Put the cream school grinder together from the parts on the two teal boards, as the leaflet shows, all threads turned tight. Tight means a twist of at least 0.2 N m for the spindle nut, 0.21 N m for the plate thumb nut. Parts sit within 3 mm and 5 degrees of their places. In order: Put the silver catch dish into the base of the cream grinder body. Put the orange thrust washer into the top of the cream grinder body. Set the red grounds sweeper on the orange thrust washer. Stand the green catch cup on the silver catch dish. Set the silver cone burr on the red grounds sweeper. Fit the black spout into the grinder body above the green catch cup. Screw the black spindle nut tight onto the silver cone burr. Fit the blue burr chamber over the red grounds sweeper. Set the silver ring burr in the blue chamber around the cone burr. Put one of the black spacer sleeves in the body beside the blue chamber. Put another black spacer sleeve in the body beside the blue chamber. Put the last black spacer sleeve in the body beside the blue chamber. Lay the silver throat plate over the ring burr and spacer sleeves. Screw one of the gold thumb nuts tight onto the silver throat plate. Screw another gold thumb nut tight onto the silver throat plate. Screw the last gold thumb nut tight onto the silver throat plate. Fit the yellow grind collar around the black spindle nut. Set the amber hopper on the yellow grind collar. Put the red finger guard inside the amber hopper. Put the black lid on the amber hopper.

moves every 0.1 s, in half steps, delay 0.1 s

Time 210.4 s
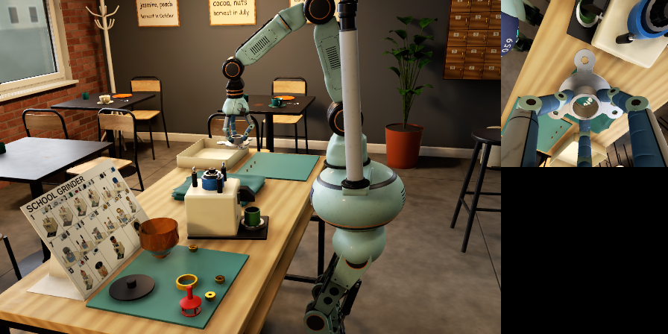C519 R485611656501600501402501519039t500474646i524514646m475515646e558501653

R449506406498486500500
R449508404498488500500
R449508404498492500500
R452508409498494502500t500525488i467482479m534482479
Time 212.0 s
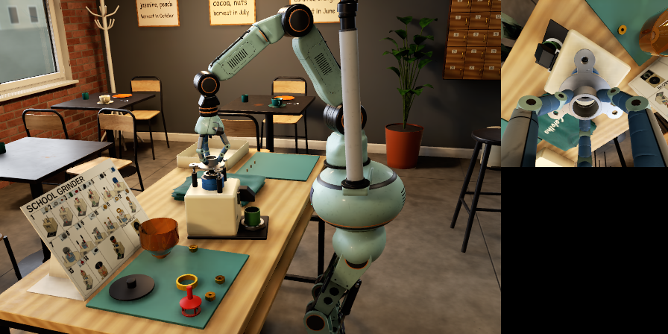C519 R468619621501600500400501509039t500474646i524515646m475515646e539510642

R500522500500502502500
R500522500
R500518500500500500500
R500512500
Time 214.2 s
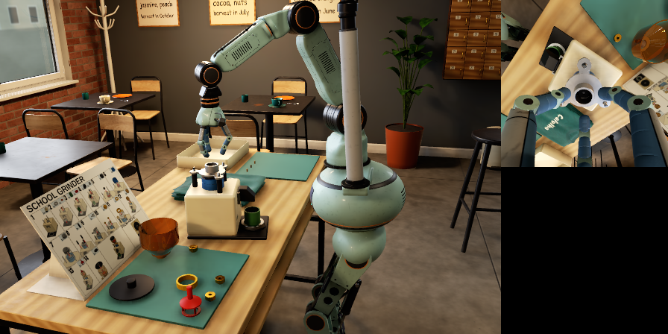C519 R470609614500600500400500504045t500470647i527515647m473516647e543508642

R532532409500464500500t500512496i485492494m514492495
R533552411500462500500t500501500i499500500m501500500
R531562413500460500500t500497501i503502501m498501501
R529566415498458498500t500494502
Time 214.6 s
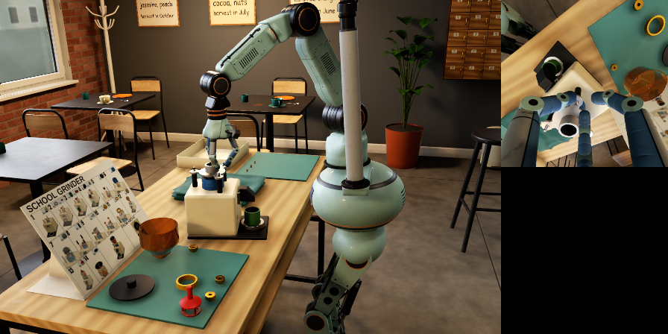C519 R478618592500600501404500473033t500475646i520512646m479512646e541510632

R530566417498458498500
R531568417498458500500
R530568417498458500500
R528570422500458500500
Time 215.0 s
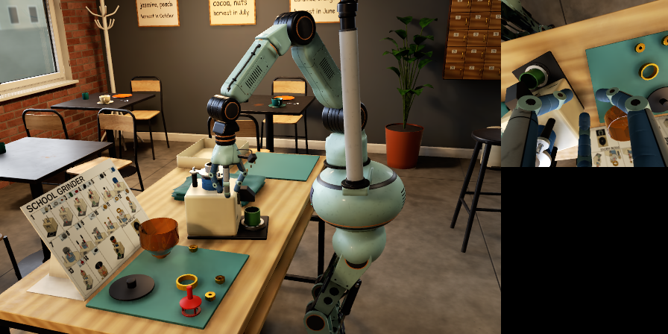C519 R485633574500600501417501444039t500472646i524514646m476514646e536517619

R528574424500460500500
R527576426498462500500
R525580432498466498500
R521580443498474500500
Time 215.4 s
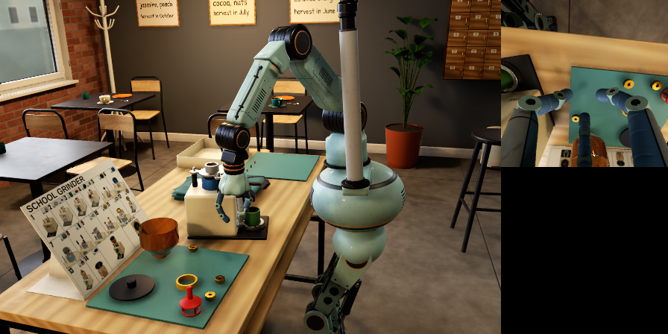C519 R491650558501600501436502423039t500472646i524514646m476514646e532528606

R515572460498484500500
R508554481498492500500
R503532494
R502512498
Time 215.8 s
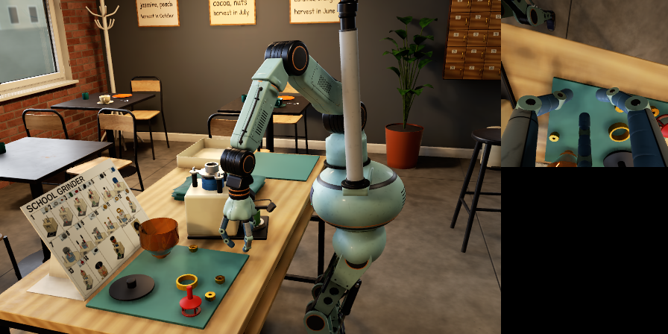C519 R493663552500600501443501418039t500472646i524514646m476514646e529536599

hold
R500500500
hold
B500502500
B501506500
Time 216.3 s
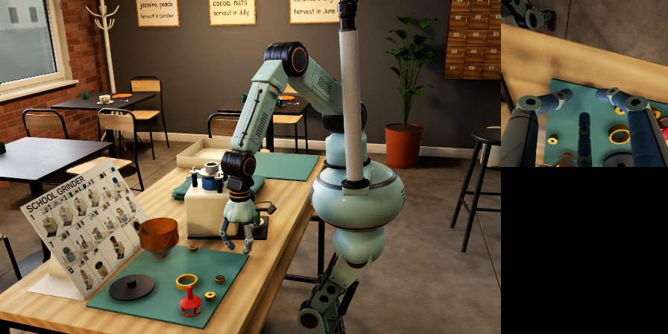C519 R493663552500600500443501418039t500472646i524514646m476514646e529536598

B502511499
B503517499
B503522499
B504527499
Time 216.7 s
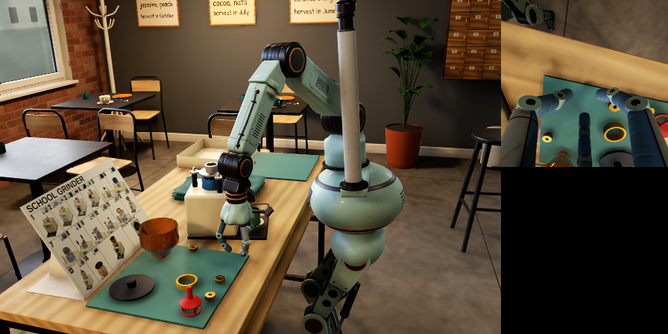C519 R490663548500600500443500418039t500472646i524514646m476514646e527536595

B504530499
B505533499
B505535499
B505536498
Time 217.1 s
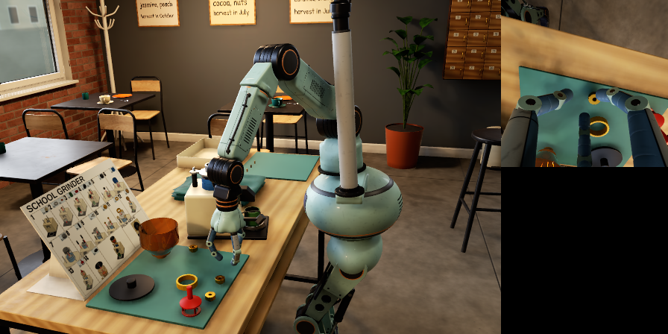C519 R484663535500600500442500418039t500472646i524514646m476514646e521536583

B505535498
B505533499
B505530499
B505527499
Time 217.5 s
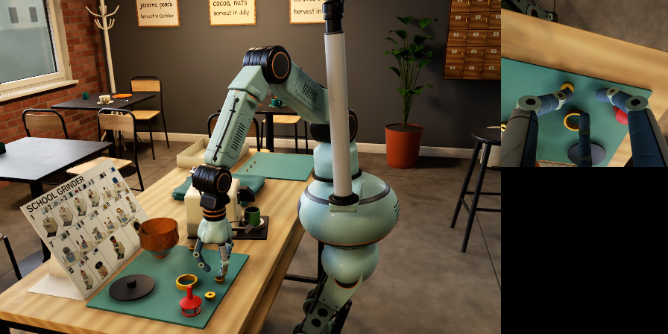C519 R476663522500600501442501418039t500472646i524514646m476514646e514536569

B504523499
B502518499
B501513499
B501507500
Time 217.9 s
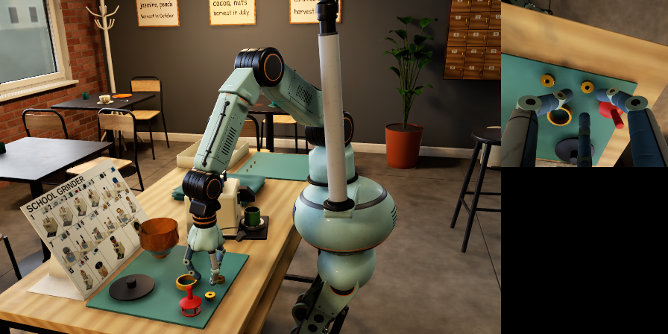C519 R471663513500600501442501419039t500472646i524514646m476514646e509536559

hold
hold
hold
hold
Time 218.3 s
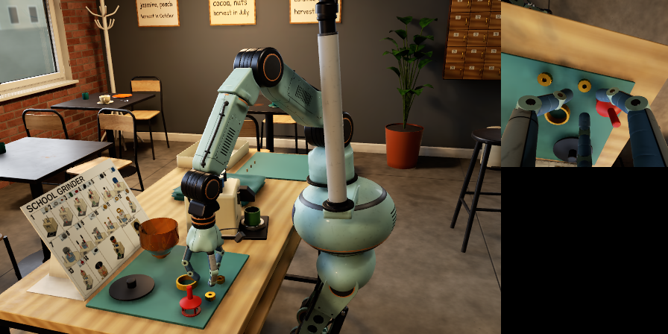C519 R471663513500600500442501419039t500472646i524514646m476514646e508536558

hold
hold
hold
R502514500
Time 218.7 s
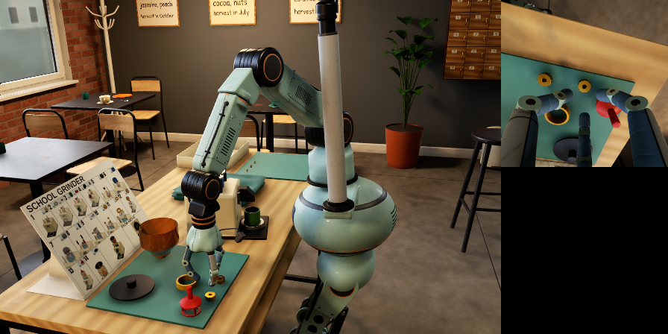C519 R471663513500600501442501419039t500472646i524514646m476514646e508536558

R502532500
R502546500
R502554502
R502546502
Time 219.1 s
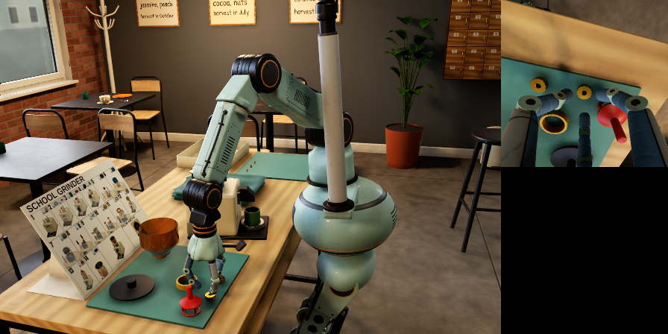C519 R472672513500600501442501419039t500472646i524514646m476514646e506541555

R502530500
R502514500
hold
R500502500
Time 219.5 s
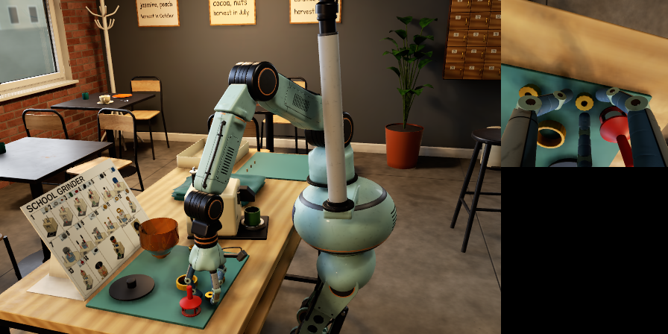C519 R472676513500600501442501419039t500472646i524514646m476514646e505544554

Rt500505500i496498500m504498500
R500500500
Rt500505500i496497500m504498500
Rt500505500i496497500m504498500
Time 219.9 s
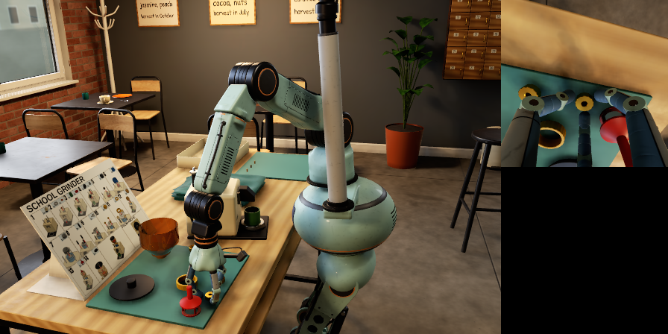C519 R472676513500600501442501419032t500476646i521512647m479512646e505544554

Rt500505500i496497500m504498500
Rt500505500i496498500m504497500
Rt500499500i498499500m504497500
Rt500503498i496498498m503498498
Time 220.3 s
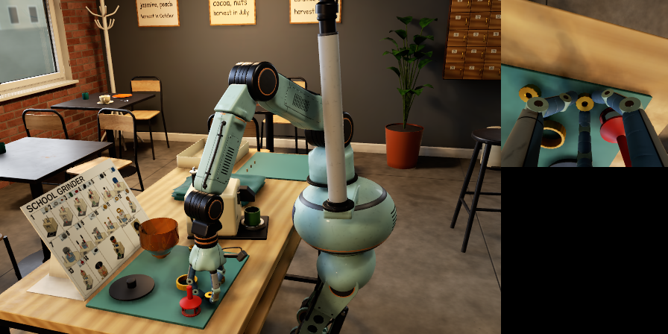C519 R472676513500600501442501419025t500480647i518510647m482510647e505544554

Rt500510496i488493494m511494494
Rt500514494i485491492m514492492
Rt500512495
hold
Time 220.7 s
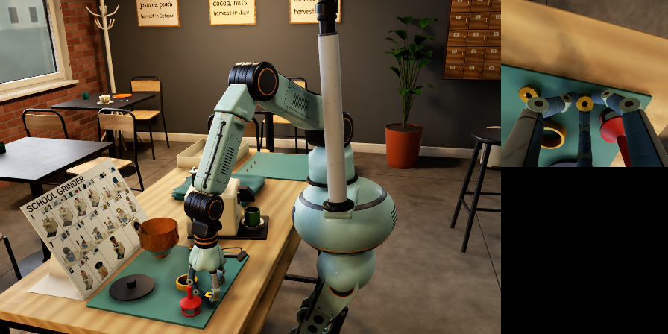C519 R472676513500600501442501419022t500481646i517510646m484510646e505544554

hold
R500484500
R500466502
R498448514500496500500
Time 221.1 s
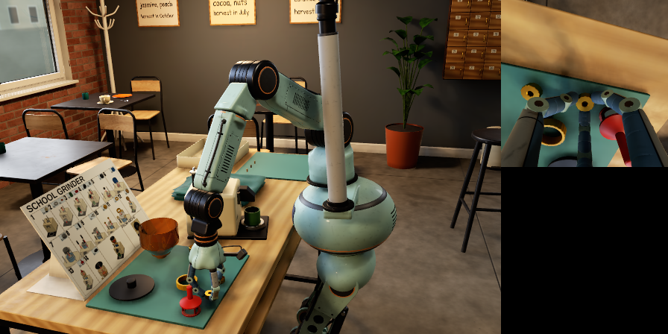C519 R472674513500600501442501419022t500481646i517510646m484510646e505543554

R494434529500490500500
R490428550500482500500t500512495i485490492
R487430568500472500500t500513494i483489491m515491492
R485436583500460500500t500515493i482488489m517490490
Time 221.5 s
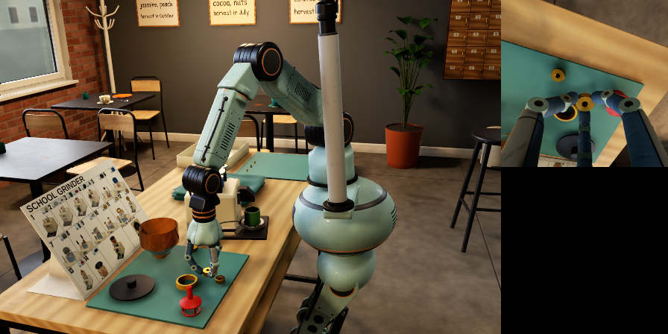C519 R470658523500600500454500411022t500481646i517510646m484509646e509529566

R483444589502450500500t500516492i481487488m518490489
R484452593502446500500
R482456593502446500500m518490490
R482458595502444500500
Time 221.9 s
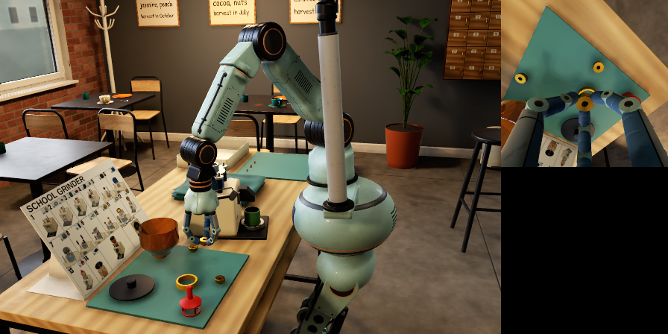C519 R466647543500600500491500400021t500482646i517510646m484509645e512519580

R482460597502444500500
R482462597502444500500
R482464595502446500500
R480464597502444500500
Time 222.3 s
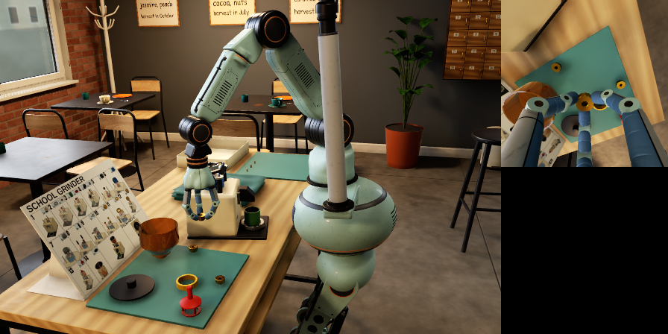C519 R462638564500600499533499405021t500482646i517510646m484509645e516512593

R480462597502444500500
R482462597502446500500
R482464597502444500500
R482464595500444500500
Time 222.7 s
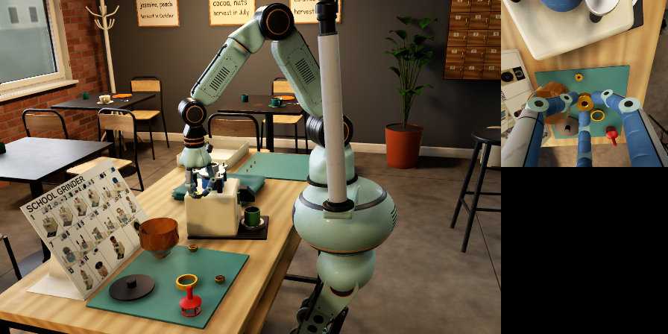C519 R459631583500600499564499424021t500482646i517510646m484509645e520509601

R480462597500446500500
R480462597502450500500i481486488m517491491
R482464595502456500500
R484466591502468502500
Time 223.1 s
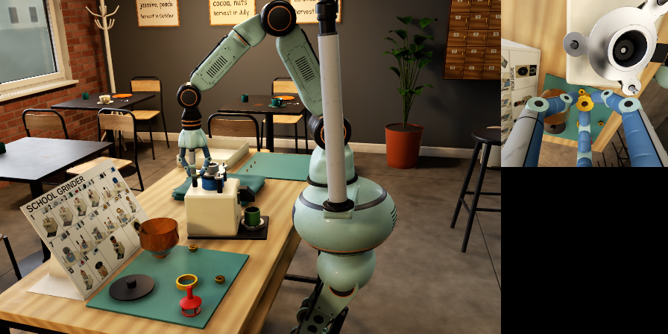C519 R454622607501600498590499457021t500481646i517509646m485509645e524507611

R485468583502480502500
R488478562502488500500
R491486539
R494492519
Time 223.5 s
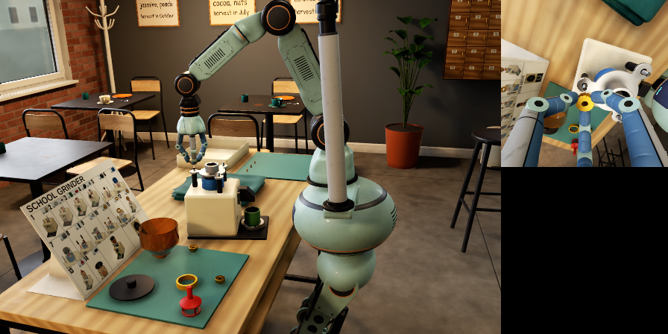C519 R452617621500600499594499467021t500481646i517509646m485510645e525506615

hold
hold
hold
R500512500
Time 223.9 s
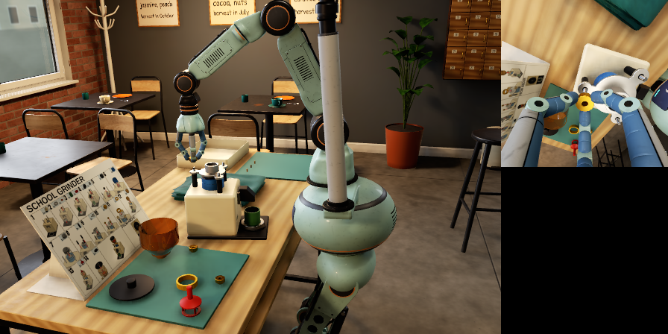C519 R451616622500600499594500467021t500481646i517509646m485510645e525506615

R502522498
R500524498
R500520498
R500520500
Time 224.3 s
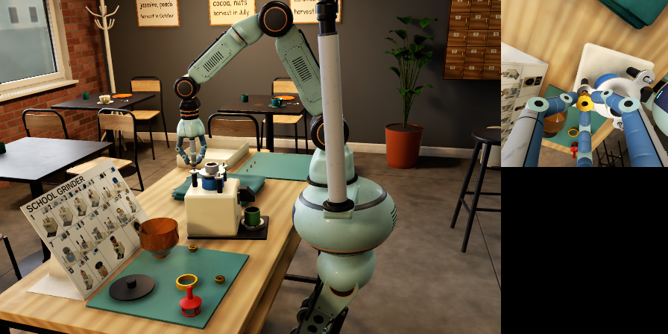C519 R451621622500600499594500467021t500481646i517509646m485510645e523508616

R500518500
R500510500
hold
Rm516489491
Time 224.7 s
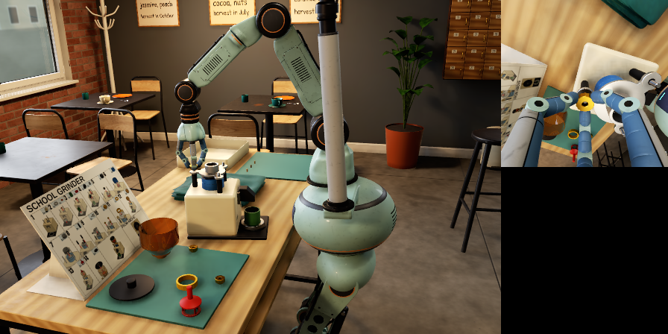C519 R452623622500600499594500467021t500482646i517509646m485510646e521508616

hold
R500502500500508500500
R500502500500550500500t500514493i482487489m515490492
R500502500500594500500
R498502500500614500500i483489490m513490493
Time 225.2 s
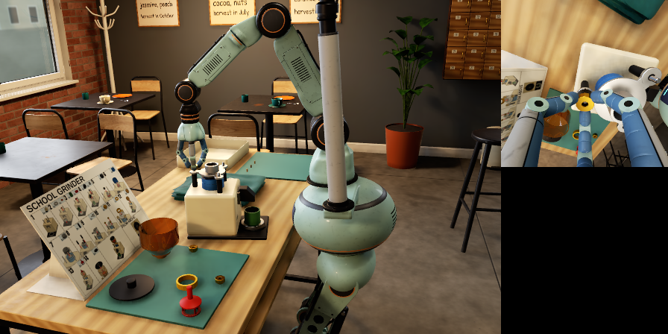C519 R452623622500600500583500444021t500482646i517508646m485510646e522508616

R498502500500618500500t501514494
R500502500500620500500t501513494i483491490m512488493
R500502500500618500500m511488493
R498502500500618500500t501513494i483492491
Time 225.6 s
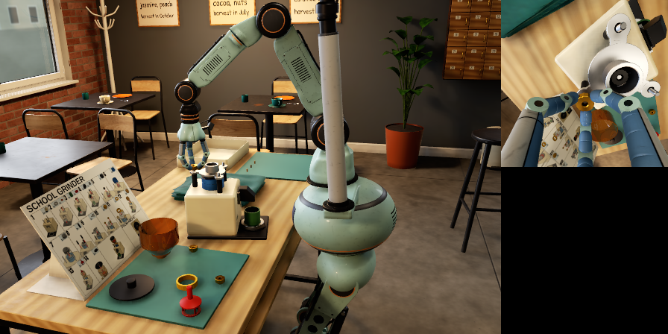C519 R452623622500600500520500402021t500481646i518507646m485511646e521508616

R498502502500620500500
R500502502500620500500
R500502500500620502500
R500502500500620502500
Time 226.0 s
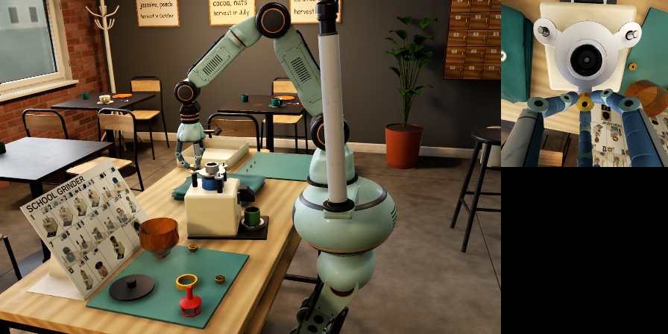C519 R452623622500600500437501423021t500481646i517508646m485510646e521508616

R500502502498618500500
R500502502498618500500
R500502500500620500500
R500502500500620500500t501513494i483492491m511488493
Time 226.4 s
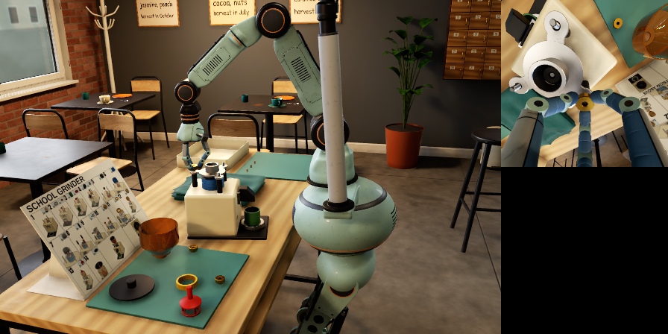C519 R452623622500600500401500512021t500481646i517508646m484510646e521508616

R500502500500620500500
R500502500500618500500
R500502500500618500500
R500502500500618500500
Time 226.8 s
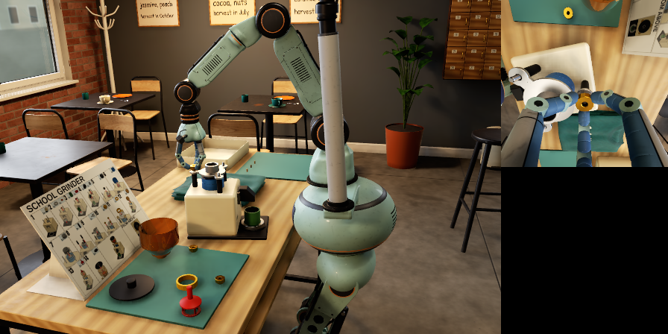C519 R452623622501600500448501585021t500481646i516510646m483508646e521508616

R502502500500618500500t501513494i485489492m513492494
R502502500500618500500
R500502500500618500500
R500502500500620500500
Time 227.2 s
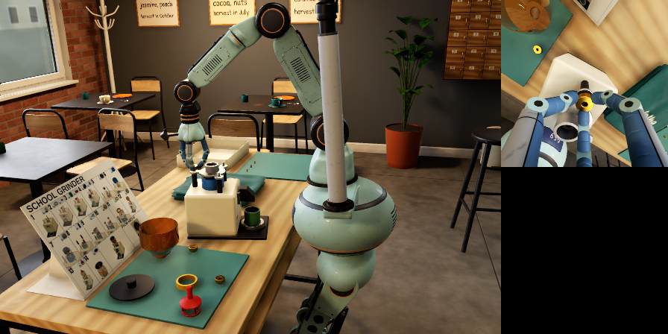C519 R452623622501600499522501598021t500481646i516510646m483508646e521508616

R500502500500618500500
R500502498500618500500
R500502498500610500500t501510496i489491494m510493495
R500502500500568500500t500503498i496497498m503498498
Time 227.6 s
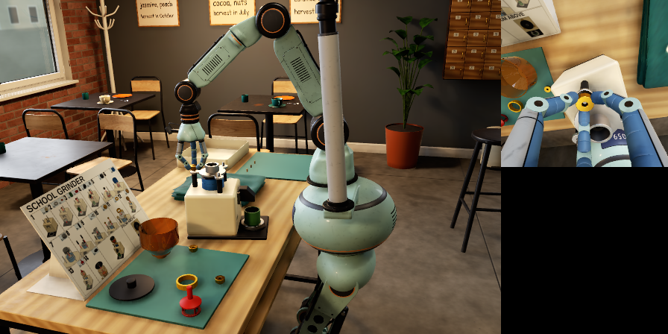C519 R452623622500600499594500534021t500481646i517510646m484509646e521508616

R500502500500524500500t500499500i501501500m499500500
Rt500497500i502502500m497501500
Rt500497500i502502500m497501500
hold
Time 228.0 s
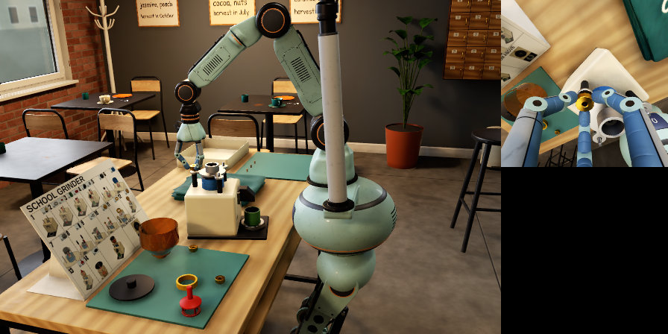C519 R452624622500600499599500514026t500479646i519511646m482510646e521508616

R500500500500492500500
R500494500500452500500t500499500m499501500
R500490502500406500500i501500500
R500492502500384500500
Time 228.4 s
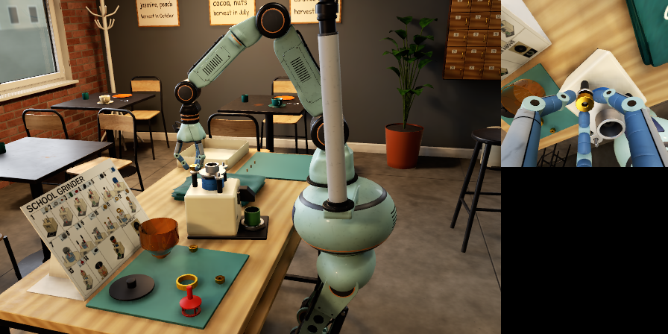C519 R452623622500600499592500539030t500477646i520512646m480511646e522508616

R500498500500384500500
R500500500500384500500
R500500500500382500500
R500500500500384500500t500499500
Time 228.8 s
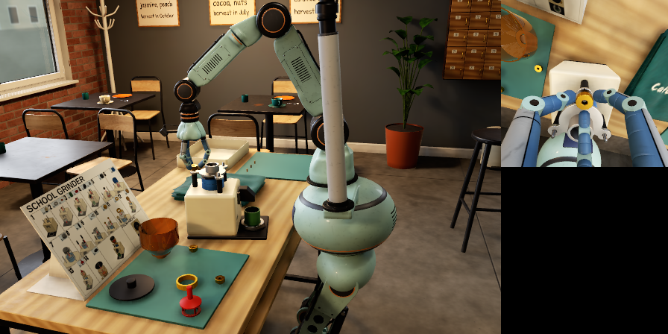C519 R452622622501600499528501596030t500477646i520512646m480511646e522508616

R500500500500382500500
R500500500500382500500
R500500500500382500500
R500500500500382500500
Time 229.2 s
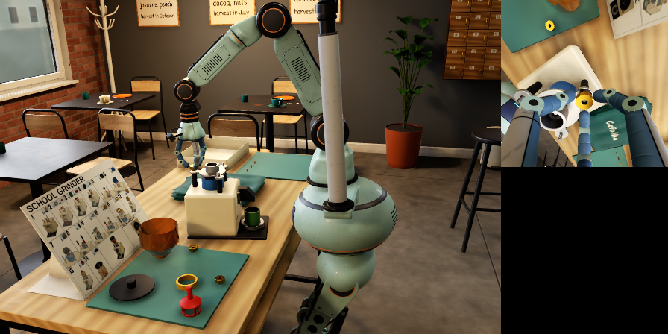C519 R452622622501600500452501588031t500476646i520512646m480511646e522508616

R500500498500384500500
R500500498500384500500
R500500500500382500500
R500500500500382500500
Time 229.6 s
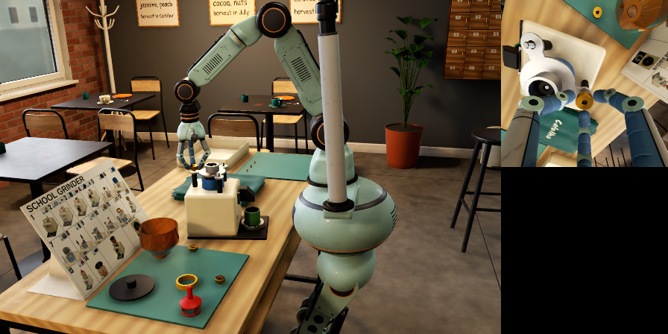C519 R452622622500600500400500507031t500476646i520512646m480511646e522508615

R500500500500382498500
R500500500500384498500
R500500500500382500500
R500500500500380500500
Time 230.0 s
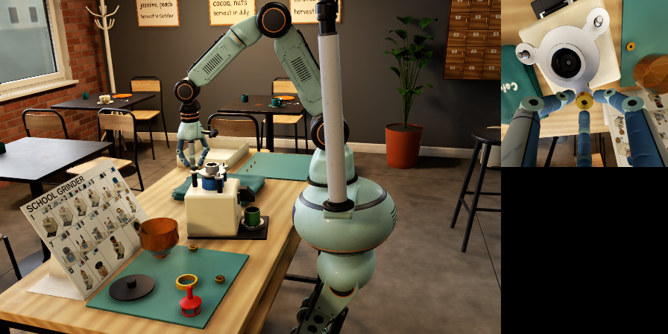C519 R452622622500600500432500427031t500476646i520512646m480511646e522508615

R500500500500380500500
R500500500500382500500
R500500500500382500500
R500500500500384500500
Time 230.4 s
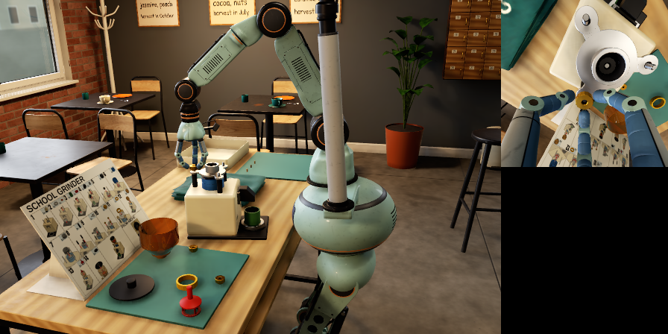C519 R452622622500600500515500401031t500476646i520512646m480511646e522508616

R500500500500384500500
R500500500500382500500
R500500500500390500500t500504500i496498500m504498500
R500502500500432500500
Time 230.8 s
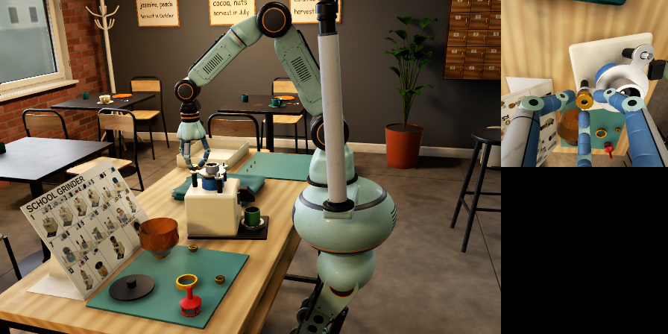C519 R452622622500600499586500449031t500476646i520512646m480511646e522508616

R500504502500476500500t500504500
Rt500504500i501500500m504498500
R500502500t500501500i499499500m501500500
Rt500504498i493495497m507496497
Rt500509496i486492493m513493493
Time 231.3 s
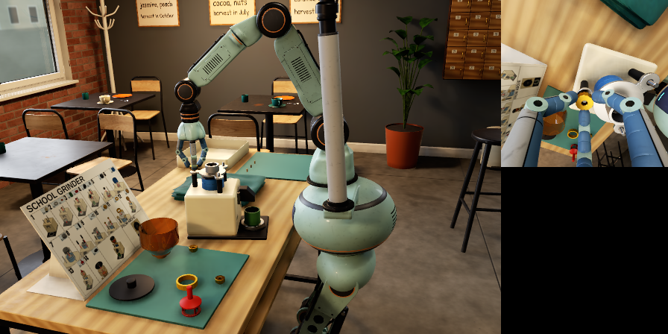C519 R452623622500600499594500467025t500480647i518511647m483510647e522508616

R500502500500508500500t500512494i483490491m516491491
R500500500500550500500
R500500500500594500500i485491492
R500500500500612500500
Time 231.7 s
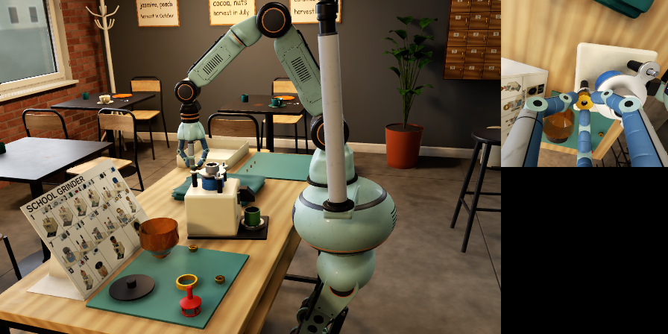C519 R452623622500600499582500443021t500481646i517510646m484509646e522508616

R500500500500616500500
R500502500500618500500
R500502500500618500500
R500500500500618500500
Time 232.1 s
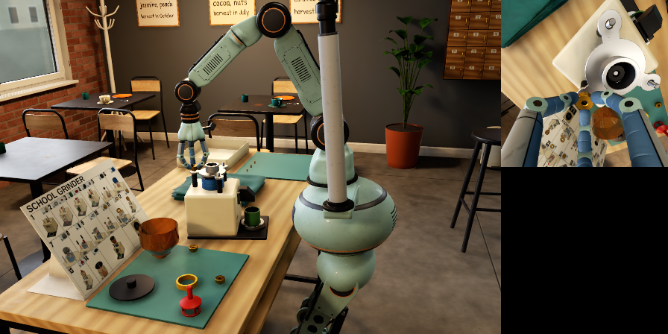C519 R452623622500600500498500400021t500481646i517510646m484509646e522508616

R500500500500618500500
R500500500500616500500
R500500500500616500500
R500502500500620500500
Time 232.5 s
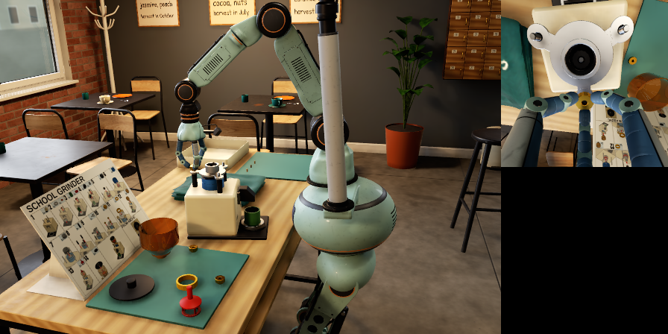C519 R452623622500600500421500439021t500481646i517510646m484509646e522508615

R500502500500618500500
R500500500500618500500
R500500500500620500500
R500500500500618500500
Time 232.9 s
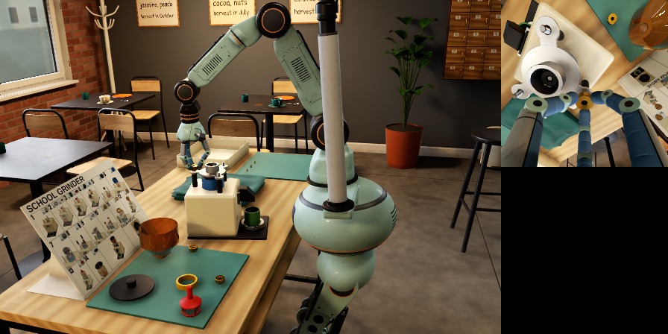C519 R452623622501600500403501524021t500481646i517510646m484509646e521508616

R500500500500618500500
R500502500500618500500
R500502500500618500500
R500500500500618500500
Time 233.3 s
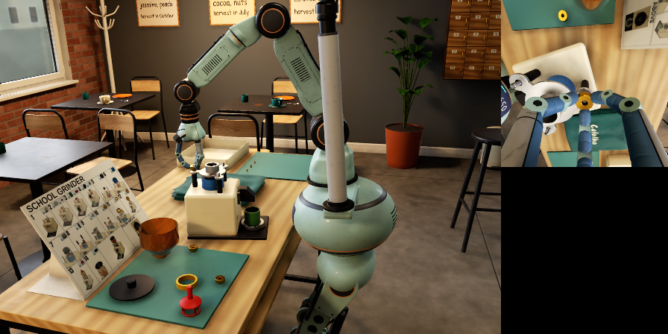C519 R452623622501600500457501590021t500481646i517510646m485509646e521508616

R500500500500618500500i484492491m514491492
R500502500500618500500
R498502500502618500500
R500500500502620500500
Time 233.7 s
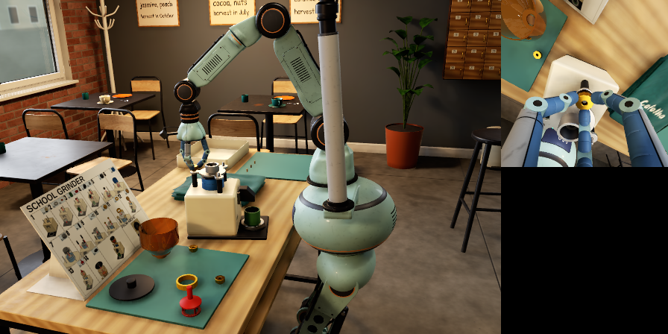C519 R452623622501600499533501594021t500481646i516510646m484509646e521508616

R500500500500620500500
R500502500500618500500
R500502500500608500500t500508497i489493495m511493495
R500500500500568500500t500503499i496498498m504498498
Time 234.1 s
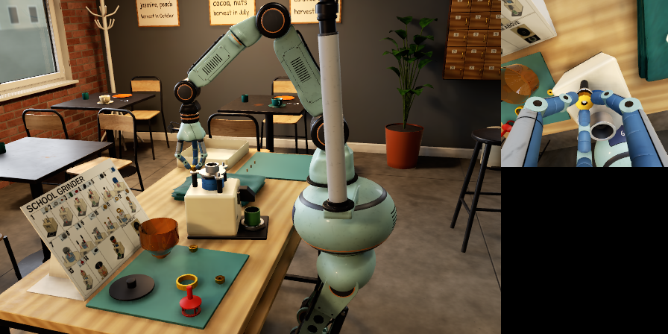C519 R452623622501600499597500525021t500481646i516510646m484509646e521508616

R498500500502524500500t500499500i501501500m499501500
R498502500502504500500t500497500i502502500m498501500
hold
hold
